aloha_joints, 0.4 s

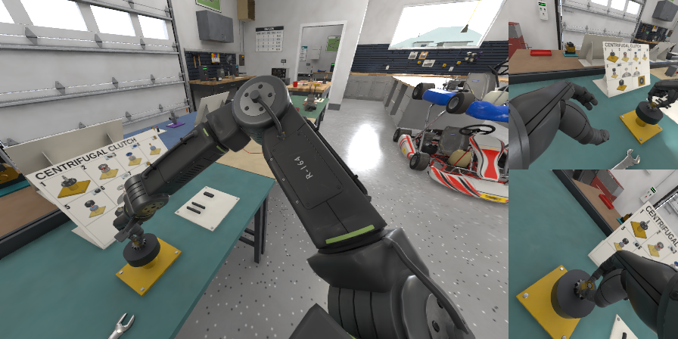R joints 124 16 -136 101 83 -26 59, 548 -6 127, 0 0 -100, 83 55 0, 5, tips 14 27 104, 13 52 105, 6 38 53, -9 36 47, -18 35 43. L joints 61 96 -62 139 69 -32 88, 432 231 202, 19 -72 -67, -97 -26 0, 46, tips 13 -10 105, 20 -68 105, 5 -69 106, -8 -33 55, -18 -33 50. Torso joints 650. Base. Camera 120 -58 540, 63 -56 -54, -66 -75 0
[1.065, 1.682, -1.080, 2.428, 1.204, -0.563, 1.541, 0.57, 0.013, -0.010, 0.105, 0.020, -0.068, 0.105, 0.005, -0.069, 0.106, -0.008, -0.033, 0.055, -0.018, -0.033, 0.050, 2.166, 0.275, -2.368, 1.764, 1.442, -0.456, 1.030, 0.06, 0.014, 0.027, 0.104, 0.013, 0.052, 0.105, 0.006, 0.038, 0.053, -0.009, 0.036, 0.047, -0.018, 0.035, 0.043, 0.650, 0.000, 0.000, 0.000]

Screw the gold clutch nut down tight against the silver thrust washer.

[1.068, 1.681, -1.077, 2.427, 1.209, -0.568, 1.539, 0.57, 0.012, -0.010, 0.105, 0.020, -0.069, 0.105, 0.005, -0.069, 0.106, -0.008, -0.033, 0.055, -0.017, -0.032, 0.050, 1.963, 0.442, -2.102, 1.650, 1.841, -0.567, 0.111, 0.11, 0.014, 0.025, 0.104, 0.013, 0.054, 0.105, 0.006, 0.037, 0.053, -0.008, 0.036, 0.048, -0.018, 0.034, 0.044, 0.648, 0.000, 0.000, 0.000]
